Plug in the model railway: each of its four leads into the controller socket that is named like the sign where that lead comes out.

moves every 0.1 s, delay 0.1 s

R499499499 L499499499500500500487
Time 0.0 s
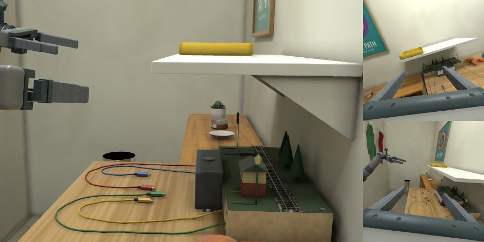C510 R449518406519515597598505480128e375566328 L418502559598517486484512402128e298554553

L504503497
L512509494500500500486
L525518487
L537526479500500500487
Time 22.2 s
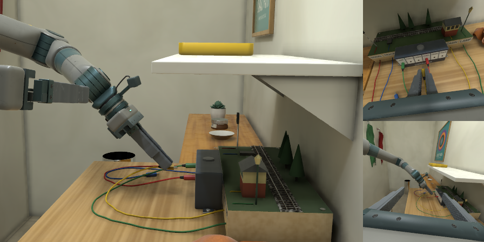C510 R449518406519515597598505480128e375566328 L496575498569572495493500400012e400505567

L503507503
hold
hold
hold
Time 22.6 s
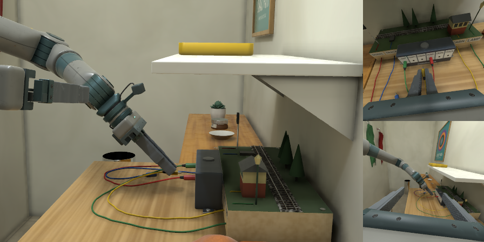C510 R449518406519515597598505480128e375566328 L497577499569572497495500400012e401506567

L507499499
L515499499
L522499499
L523499499
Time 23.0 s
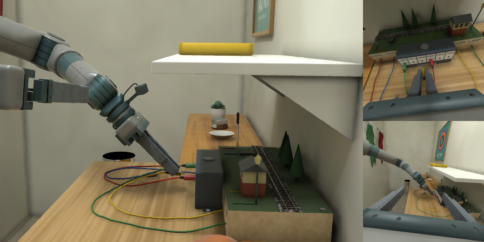C510 R449518406519515597598505480128e375566328 L501578499569572497495500400012e403506565

L521499499
L518498499
L515498500
L513498500499500499500
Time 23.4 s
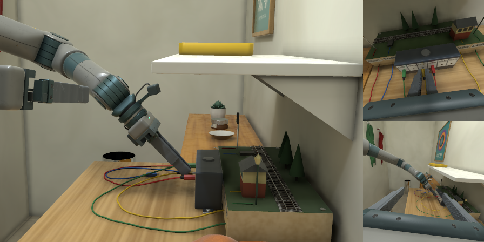C510 R449518406519515597598505480128e375566328 L507578499569572497495500400012e406506562

L512499500
hold
hold
hold
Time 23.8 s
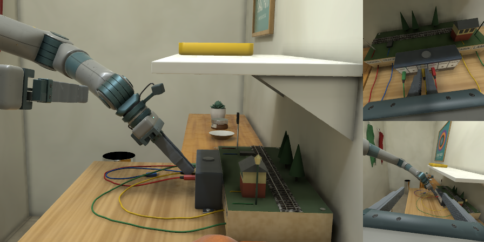C510 R449518406519515597598505480128e375566328 L508578499569573496495500400012e406506561

L501499500500500499500e502498499
L498499500500500500500
L497499500
hold
hold
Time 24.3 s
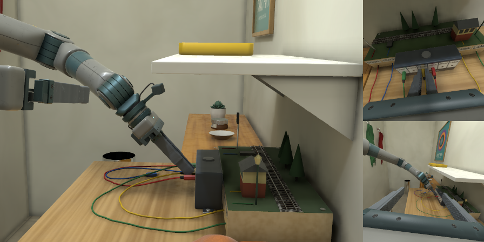C510 R449518406519515597598505480128e375566328 L508578499568573496495500400012e406505561

hold
hold
hold
L498499500500500500511
hold
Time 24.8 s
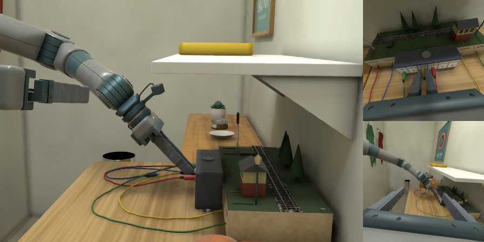C510 R449518406519515597598505480128e375566328 L508578499569573496495500400013e406505561

hold
hold
L496496500
L490489500
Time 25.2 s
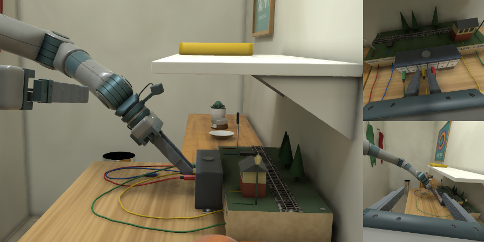C510 R449518406519515597598505480128e375566328 L507578499569573496495500400023e406505562

L479483504500499500500
L466478511500497500500
L456480520500494500500e475493526
L450487528500488500500e472498525
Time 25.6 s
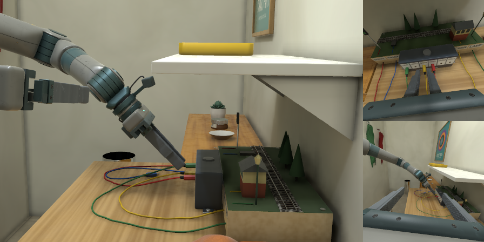C510 R449518406519515597598505480128e375566328 L499572501569573498498500400023e401503568

L448494534500483500509e471504522
L448499536500480500500e472507519
L450503536501480499500e474510515
L453508534501481499500e477510512
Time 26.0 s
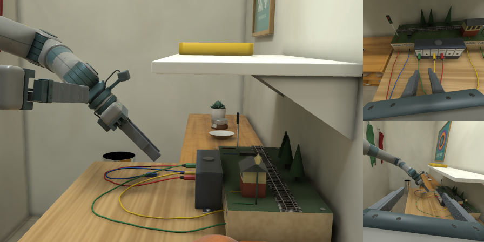C510 R449518406519515597598505480128e375566328 L482571513568572511517499401032e391504575

L460512529501484499500
L470513521500488500500
L481510514500492500500
L489506507
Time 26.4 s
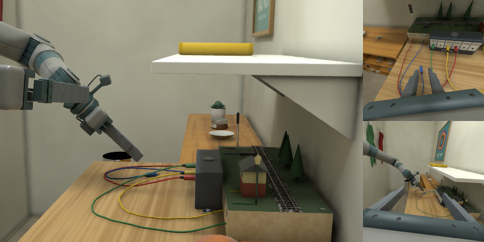C510 R449518406519515597598505480128e375566328 L472575521566572522532500405032e386507578

hold
hold
L499500500
hold
L500501500
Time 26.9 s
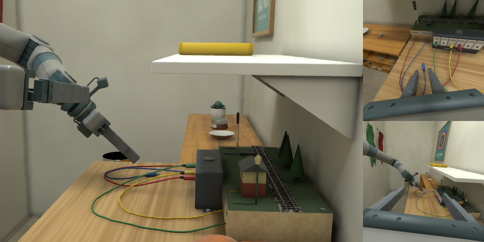C510 R449518406519515597598505480128e375566328 L471576522566572523533500406032e385508578

L506506503
L513513505
L522521508
L526527509500499500500
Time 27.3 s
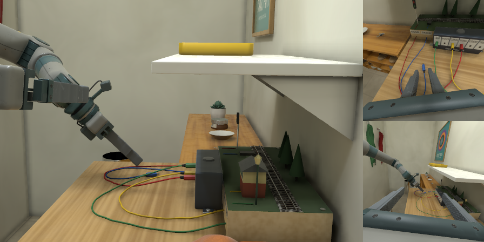C510 R449518406519515597598505480128e375566328 L475579523565572523533500406032e386509576

L524525509e511506490
L518520508e510503492
L510511505e507500495
hold
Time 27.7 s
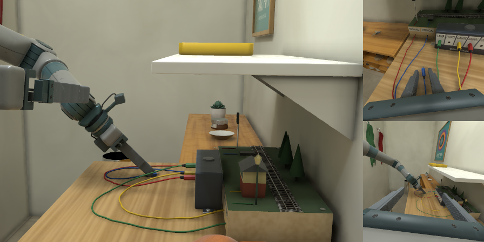C510 R449518406519515597598505480128e375566328 L481587525565572524534500406032e389511574

L501501501
hold
hold
hold
L499499499500500500468
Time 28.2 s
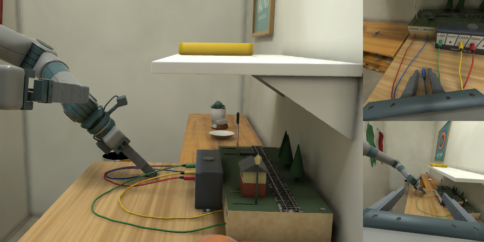C510 R449518406519515597598505480128e375566328 L482587526565572523534500406032e389511574

hold
hold
L499499500
L501493500
L505483500
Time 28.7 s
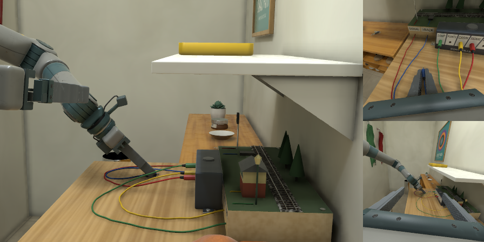C510 R449518406519515597598505480128e375566328 L482587525565572523534500406012e389511574

L512469495500502500500
L518456487500505500500e515478499
L520456471500508500500e521478494
L516467452500513500500e526486486
